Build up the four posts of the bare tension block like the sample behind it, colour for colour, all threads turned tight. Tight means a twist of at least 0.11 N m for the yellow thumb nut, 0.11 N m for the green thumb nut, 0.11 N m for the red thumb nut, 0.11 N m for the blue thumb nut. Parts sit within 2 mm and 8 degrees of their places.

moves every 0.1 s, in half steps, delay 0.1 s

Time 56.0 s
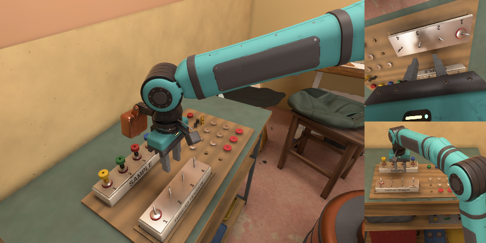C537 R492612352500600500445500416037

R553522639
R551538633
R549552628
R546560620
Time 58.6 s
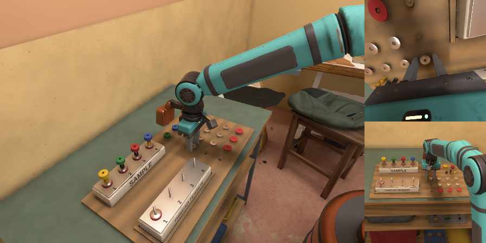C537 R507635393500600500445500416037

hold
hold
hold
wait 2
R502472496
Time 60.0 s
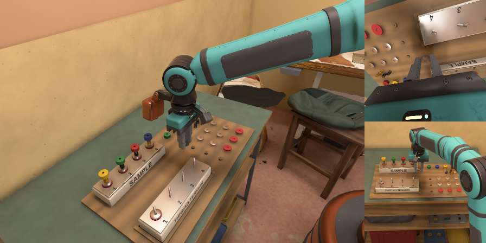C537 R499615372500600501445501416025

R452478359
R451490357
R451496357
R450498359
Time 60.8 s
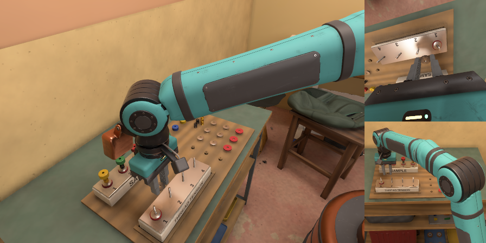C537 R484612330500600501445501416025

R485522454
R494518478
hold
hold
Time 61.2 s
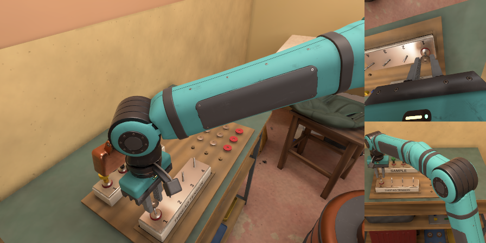C537 R481616322500600500445500416025

R502498501
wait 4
R503496503
hold
hold
R504498502
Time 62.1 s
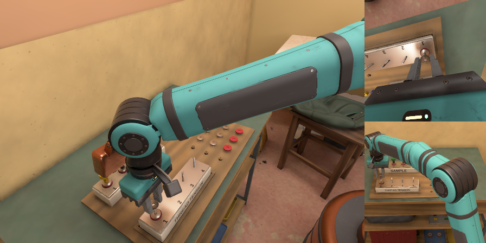C537 R481616322500600500445500416025

R504500502
R504502502
R504506502
R502510501
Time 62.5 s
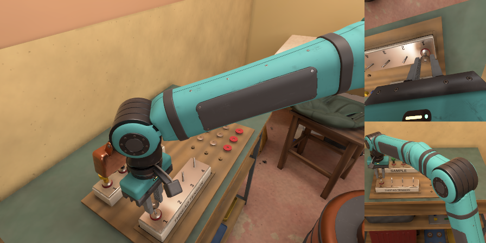C537 R481616322500600500445500416025

R502512501
R502512501
R502512501
R502512501
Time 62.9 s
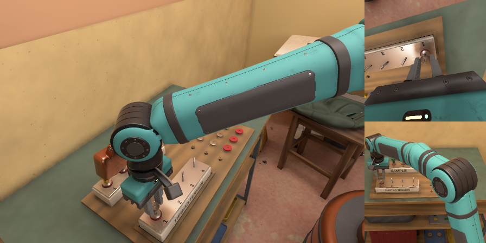C537 R481619322500600500445500416025

R502514501
R502514501
R504514502
R502512501
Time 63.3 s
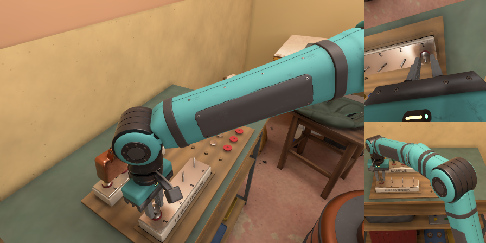C537 R481621322500600500445500416025

R502512501
R502512501
R502512501
R504508502
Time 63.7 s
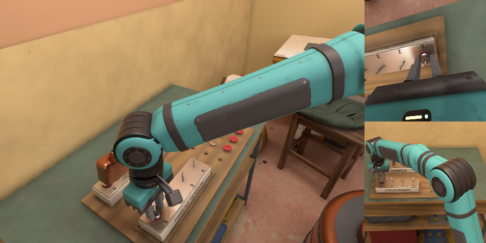C537 R481624322500600500445500416025

hold
hold
hold
R502498501500500500512
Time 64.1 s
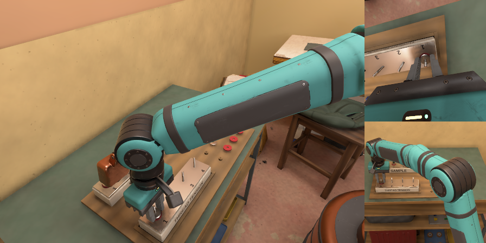C537 R481625322500600500445500416025

hold
hold
hold
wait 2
R502470501
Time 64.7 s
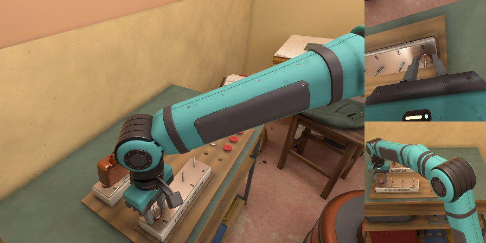C537 R481625322500600500445500416037

R503444503
R507420514
R513420532500502500500
R523440567500508500500
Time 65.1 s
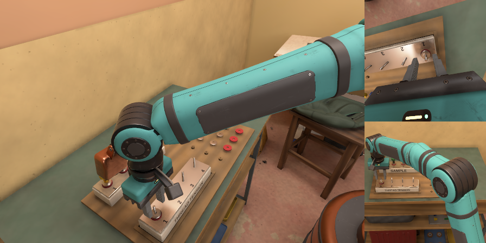C537 R482617323500600500445500416037

R535464600500516500488
R545484628500528500500
R548494641500538500500
R550498646500544500500
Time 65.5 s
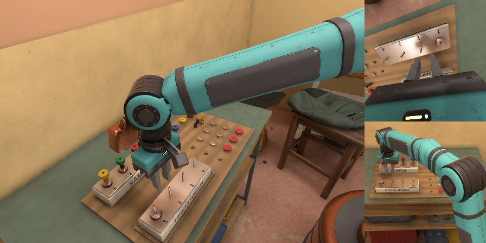C537 R486612338500600500438500422025

R549502648500546500500
R551508649500548500500
R549514648500548500500
R550518646502548501500
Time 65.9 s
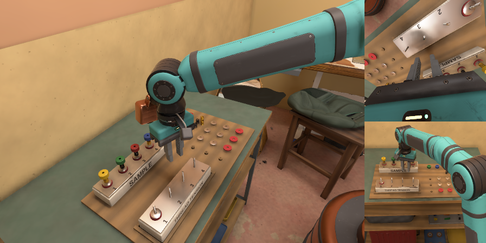C537 R494612361500600499420500440025

R550522646503546499500
R550524646503546499500
R550524646501548498500
R550526646500548500500
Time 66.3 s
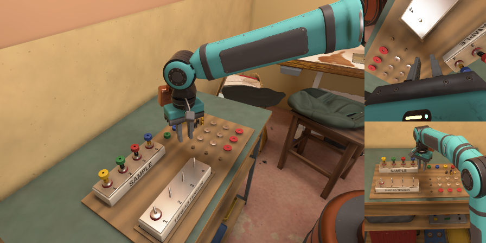C537 R501616383500600500407500462025

R549526643500548500500
R549526643502546501500
R549524643503546499500
R549524643503546499500
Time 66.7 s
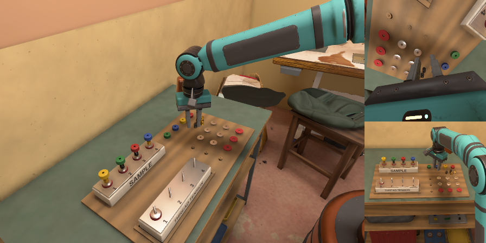C537 R509621406500600499401500488025

R547524638503546499500
R542526625502542501500
R535530605500536500500
R526532572500528500500
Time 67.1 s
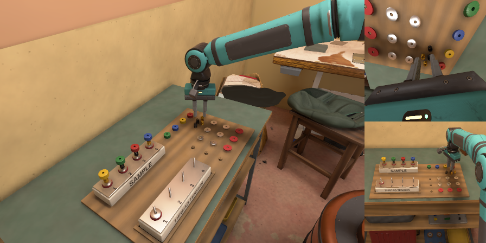C537 R516625428500600500401500512025

R515534541501520498500
R508524517
hold
R502502501502502501500
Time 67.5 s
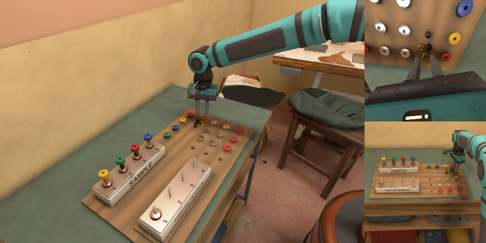C537 R518630435500600499403501523025

hold
hold
hold
R501510498
R501524498
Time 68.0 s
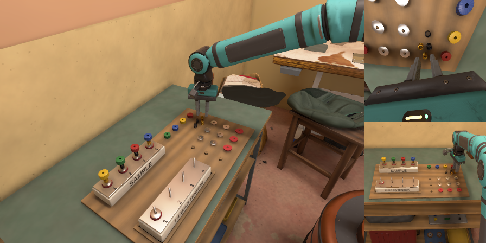C537 R518630435500600500403500524025

R501532498
R501530498
R502518496
hold
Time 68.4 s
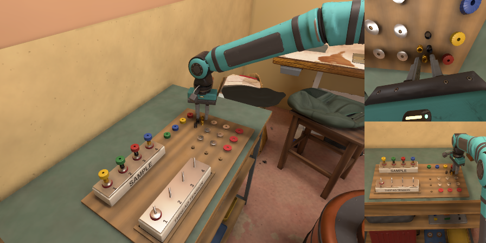C537 R518635435500600500403500523025

hold
R501498498500500500484
hold
hold
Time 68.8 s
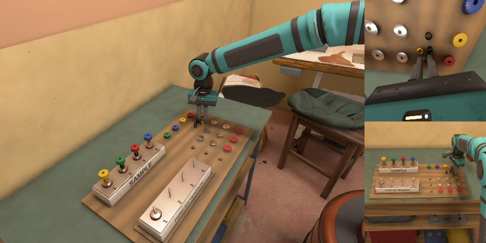C537 R518636435500600500403500523012

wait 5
R500498496
hold
hold
R499474493
R497452486500498500500
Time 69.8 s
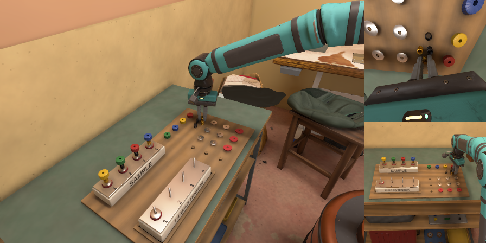C537 R518636435500600500403500523012

R488434458500492500500
R479432428500482500500
R466444396500470500500
R461454379500462500500
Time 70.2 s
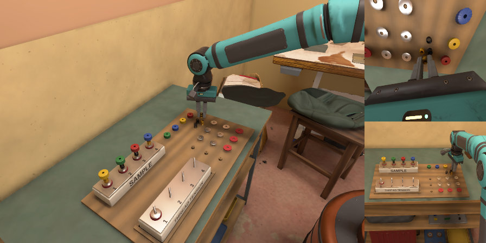C537 R516628430500600500402500520012

R458462366500456500500
R457466364500452500500
R457468362499452502500
R457470364499452502500
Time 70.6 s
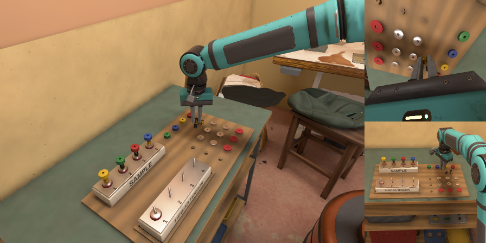C537 R511623414500600500400500502012

R457468364497452501500
R457468364498452499500
R457468364498452499500
R457470364500452500500
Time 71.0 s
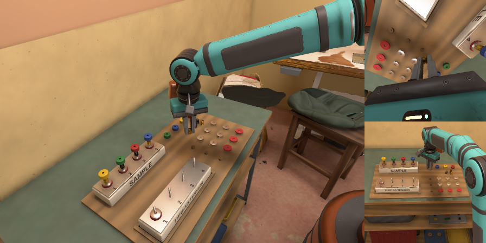C537 R503618390500600500404500472012

R459470363499452502500
R457472362499452502500
R457474362497452501500
R457480364498452499500
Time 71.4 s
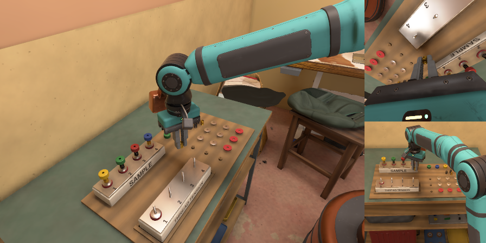C537 R496613368500600501415500448012

R457488364498452499500
R457492364500452500500
R457496364499456502500
R459498369499462502500
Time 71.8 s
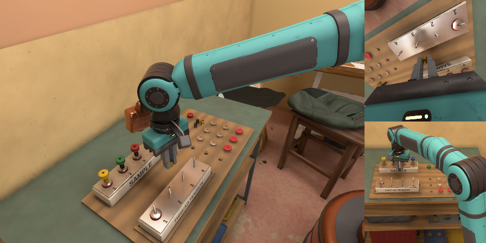C537 R489611347501600500431501427012

R463502384497476501500
R470506402
R479514432
R489520456
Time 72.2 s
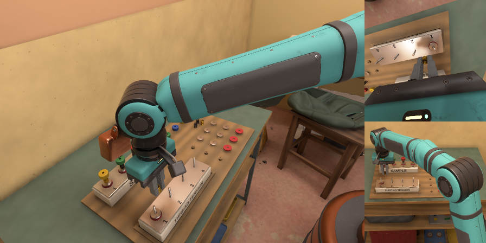C537 R483611327500600500444500417012

R495516481
R500508491
hold
hold
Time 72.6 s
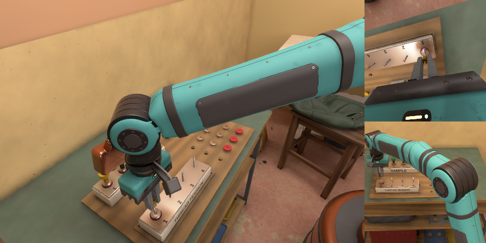C537 R481614322500600500445500417012

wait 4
R503496503
hold
hold
R503498503
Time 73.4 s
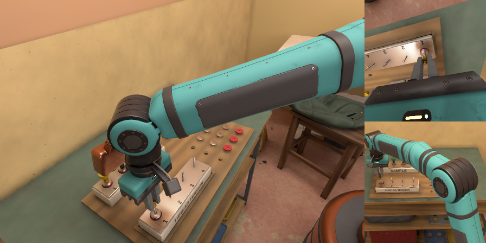C537 R481615322500600500445500417012

hold
R502502505
R501506503
R501510503
R502512501
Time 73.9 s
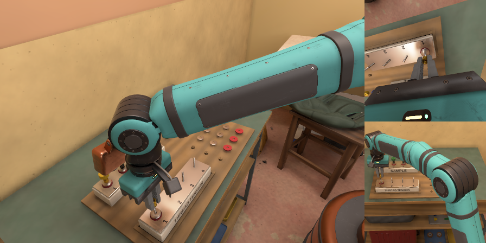C537 R481615322500600500445500417012

R502512501
R502512501
R502512501
R502514501
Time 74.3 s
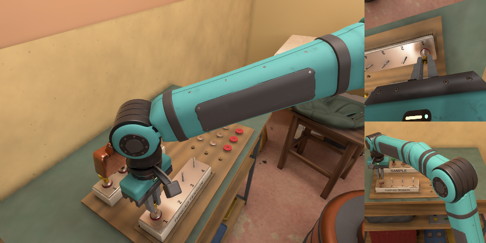C537 R481617322500600500445500417012

R502514501
R502514501
R502512501
R504512502
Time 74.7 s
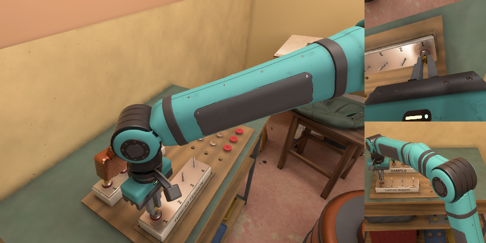C537 R481620322500600500445500417012

R504512502
hold
R502504501
hold
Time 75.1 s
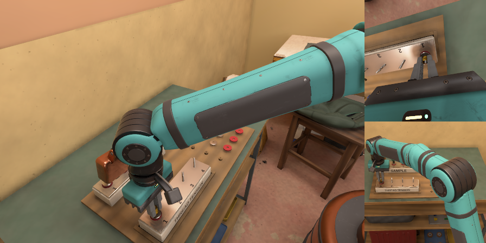C537 R481622322500600500445500417012

hold
hold
R502496501500498500513
hold
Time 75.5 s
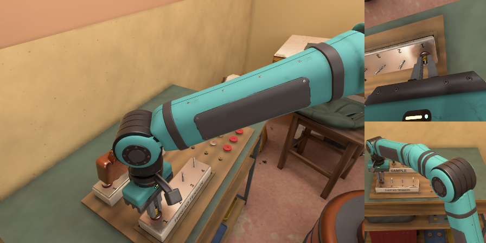C537 R481623322500600500445500417014

hold
hold
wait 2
R502474501
R503448503
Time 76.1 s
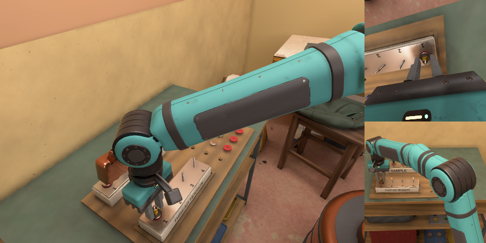C537 R481623322500600500445500416025

R503424512
R506420527
R511440561
R516466594500500500513
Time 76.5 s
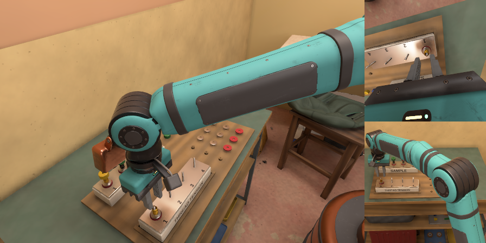C537 R481613324500600500445500416025

R521490622
R522506636
R523516643
R524520646
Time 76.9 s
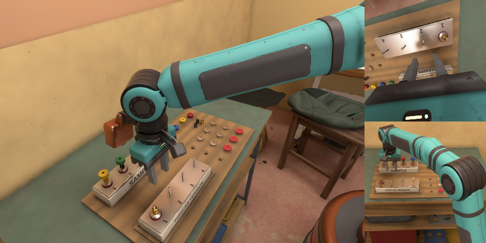C537 R484611342500600499445500416038

R524520646
R525520644
R525522644
R525522644
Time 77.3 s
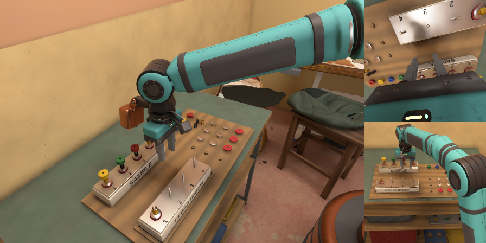C537 R487614365500600499445499416038

R525522644
R525522644
R523522643
R523522643
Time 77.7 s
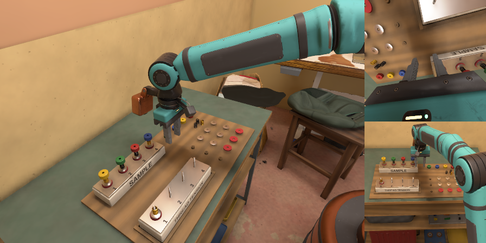C537 R490618384500600499445499416038

R523520643
R523522643
R524520641
R523522634
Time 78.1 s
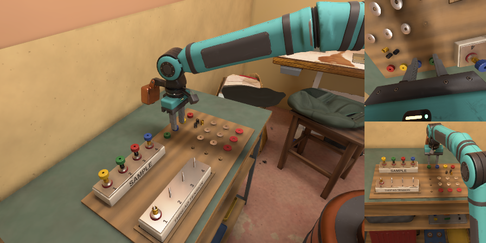C537 R494622410500600499445499416038

R521524618
R516528599
R512530568
R509532541
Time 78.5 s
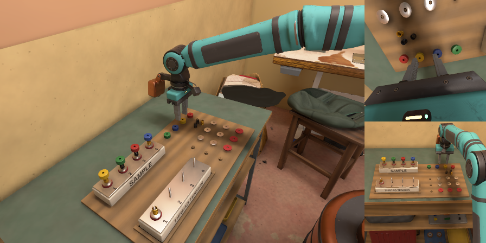C537 R496626427500600499445499416038

R504524517
hold
hold
hold
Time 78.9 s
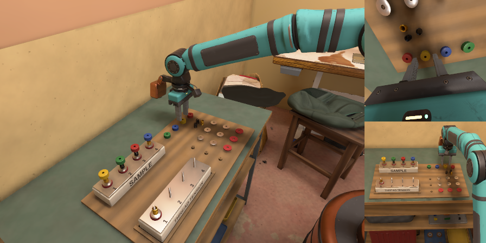C537 R497630432500600499445500416038

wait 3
R500496496
R501496494
hold
hold
R501498498
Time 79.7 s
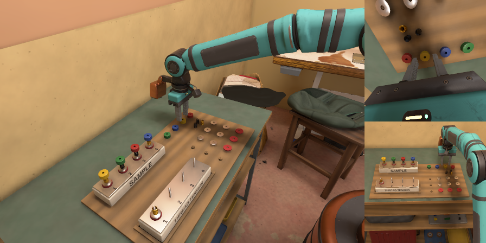C537 R497630432500600500445500416038

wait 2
R501510498
R501524498
R501532498
R501530498
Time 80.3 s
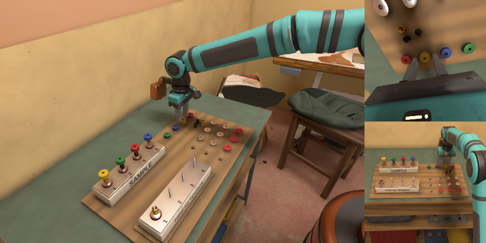C537 R497633432500600500445500416038

R503518499
hold
hold
R501500498500502500462
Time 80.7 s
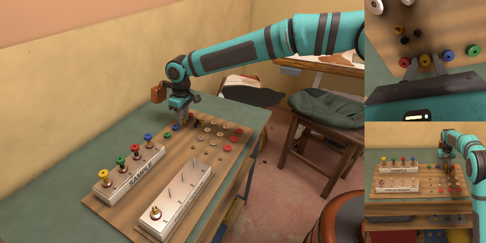C537 R497636432500600500445500416038

R501498498
hold
hold
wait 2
R501472494
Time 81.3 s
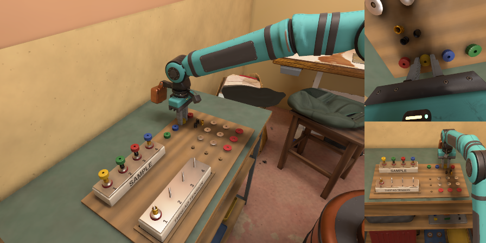C537 R497636432500600500445500417026

R498450484
R494432454
R489434419
R484444386
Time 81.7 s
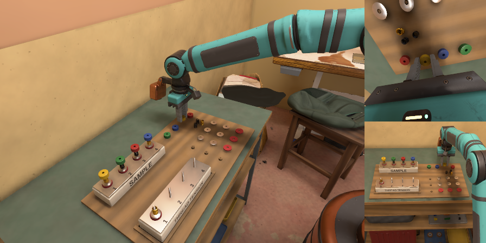C537 R497630428500600499444500417026

R480456365
R480464354
R479468352
R479470352
